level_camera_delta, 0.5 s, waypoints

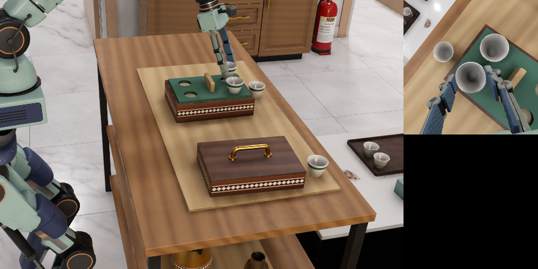R 115 753 1630, 34 93 -15, -39 -1 -92, 54. Base. Camera 897, 2 54 84, 100 -4 0

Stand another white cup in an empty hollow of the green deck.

R499509501500500500495 B500500500
